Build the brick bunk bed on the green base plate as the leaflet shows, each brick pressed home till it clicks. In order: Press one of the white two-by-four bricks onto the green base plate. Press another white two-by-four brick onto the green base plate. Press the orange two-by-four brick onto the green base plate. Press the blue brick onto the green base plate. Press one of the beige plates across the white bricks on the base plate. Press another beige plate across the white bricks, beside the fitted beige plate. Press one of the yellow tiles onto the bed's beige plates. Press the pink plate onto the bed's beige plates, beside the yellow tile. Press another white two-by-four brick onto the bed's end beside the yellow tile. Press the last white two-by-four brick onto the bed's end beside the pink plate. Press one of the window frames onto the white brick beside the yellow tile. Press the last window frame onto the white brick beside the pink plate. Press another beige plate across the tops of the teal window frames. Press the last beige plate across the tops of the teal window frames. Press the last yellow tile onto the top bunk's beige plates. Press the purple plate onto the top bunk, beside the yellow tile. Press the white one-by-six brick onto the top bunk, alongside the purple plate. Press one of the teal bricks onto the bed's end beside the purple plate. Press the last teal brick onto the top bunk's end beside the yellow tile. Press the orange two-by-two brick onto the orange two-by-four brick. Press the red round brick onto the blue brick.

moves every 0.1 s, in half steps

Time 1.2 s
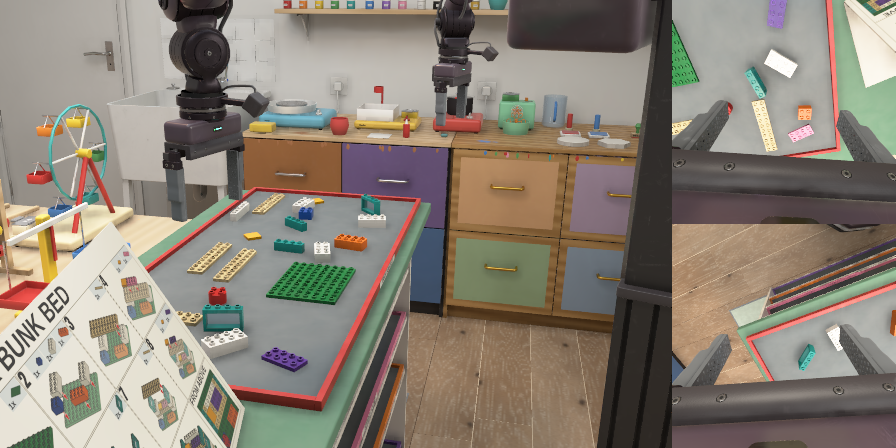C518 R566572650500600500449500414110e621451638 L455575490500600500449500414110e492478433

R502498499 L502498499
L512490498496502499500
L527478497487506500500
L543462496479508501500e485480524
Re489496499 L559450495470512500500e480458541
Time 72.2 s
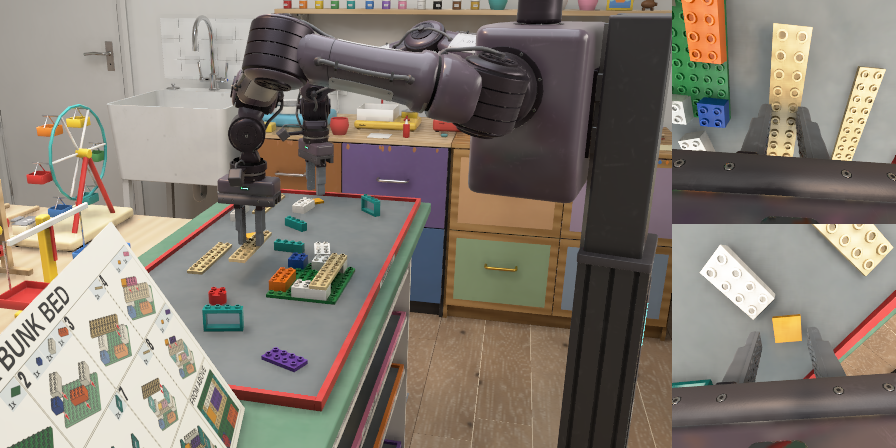C518 R487624685500600499454500589045e554530655 L461617569499600500403499523025e482521504

L584484450e502488442
L590494446499502498500e504490444
L588500449
L579508454499502498500
L564510464
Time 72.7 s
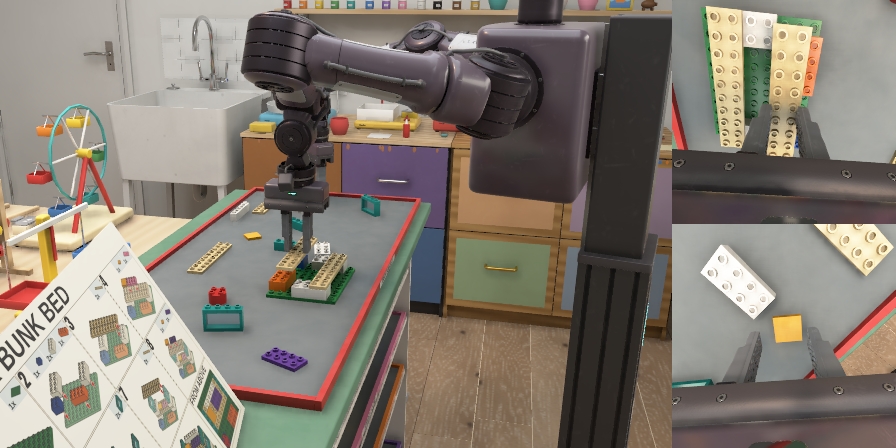C518 R487624685500600499454500589045e554530655 L484617556500600500403500525025e483520488

L546512474
L528510484
L514506491
hold
hold
hold
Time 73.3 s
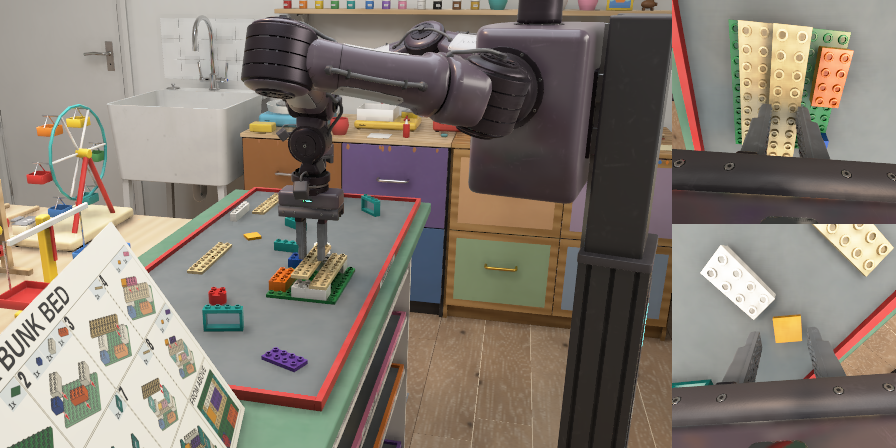C518 R487624685500600499454500589045e554530655 L489619553500600500403500525025e483522485

L502506499
L502514499
L502514499
L500508500
L501504497
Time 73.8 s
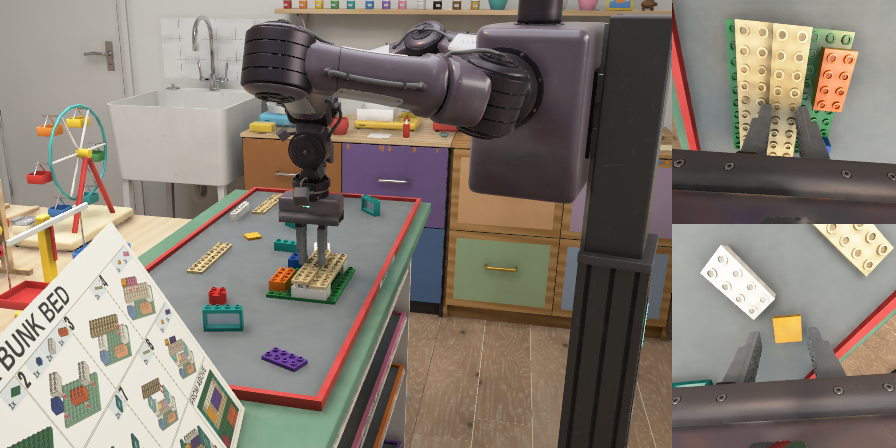C518 R487624685500600499454500589045e554530655 L489621554500600500403500525025e483523486

L503504497
L504504499
L502504499
L502506499
L502508499
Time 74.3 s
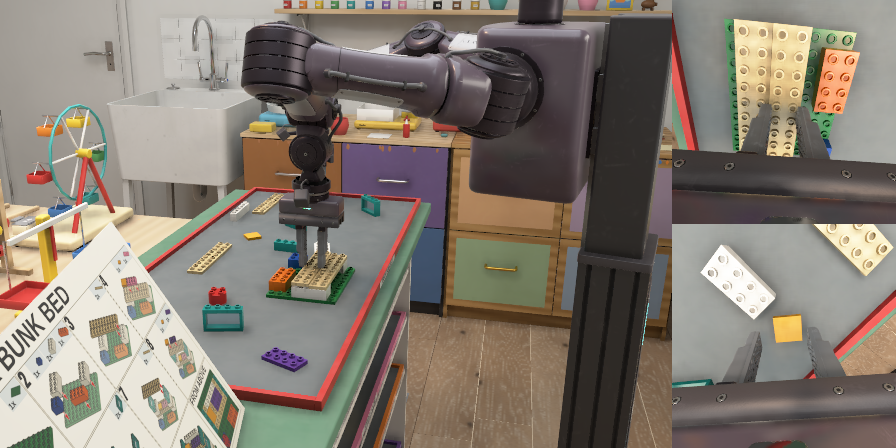C518 R487624685500600499454500589045e554530655 L489622553500600499403500525025e483523486

hold
L502508499
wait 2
L502506499
L502502499502500499510
L502502499502500499508
hold
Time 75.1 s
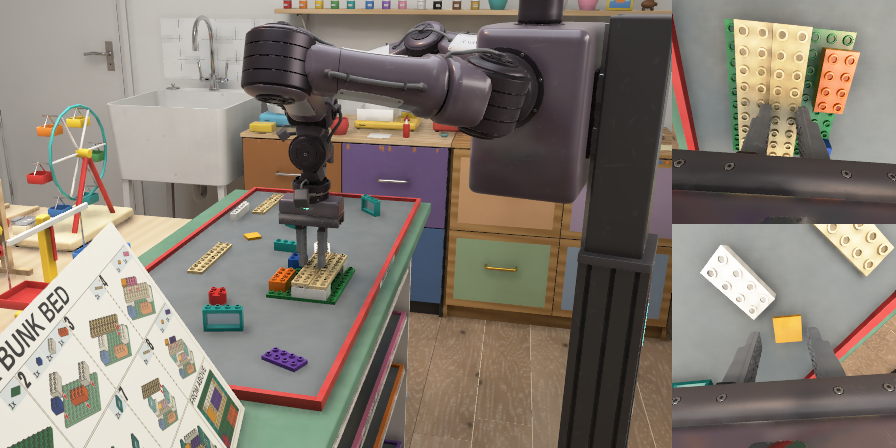C518 R487624685500600499454500589045e554531655 L489622553500600500403500525031e483524486

hold
L506500498
L504494499e501494508
L504488499
L501490497
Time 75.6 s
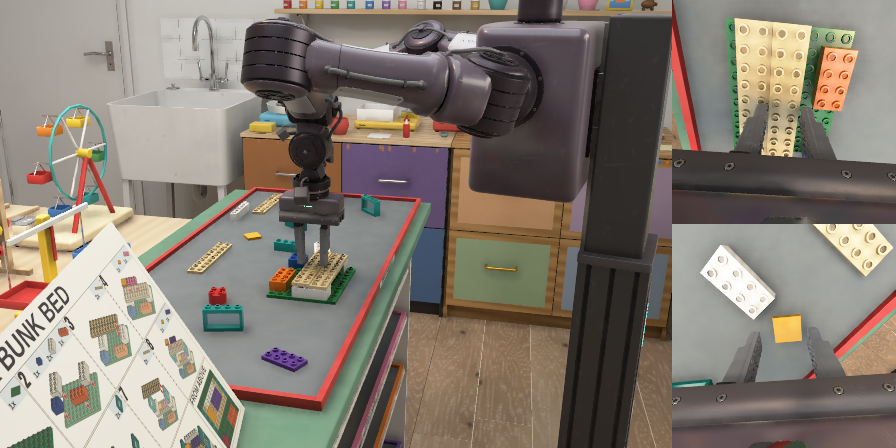C518 R487624685500600499454500589045e554530655 L489621553500600500403500525033e483522486

hold
hold
hold
L502498499500500500481
hold
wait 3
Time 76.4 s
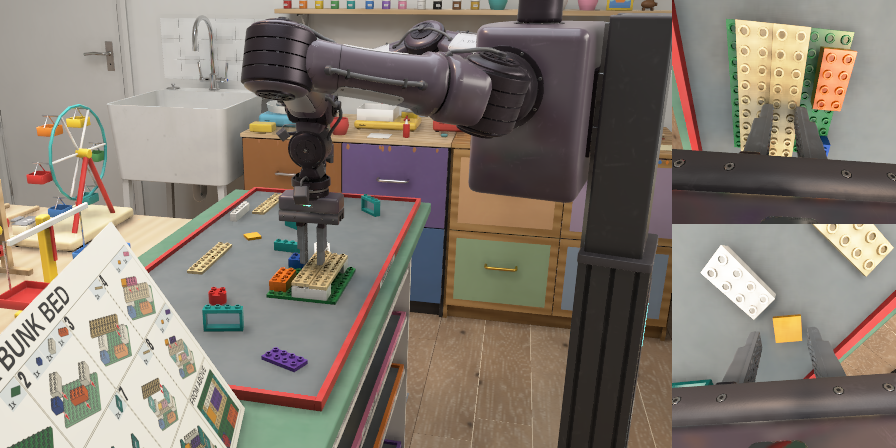C518 R487624685500600499454500589045e554530655 L489621553500600500403500525015e483522486

hold
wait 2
L502502499
L502506499
L502510499
L501514497
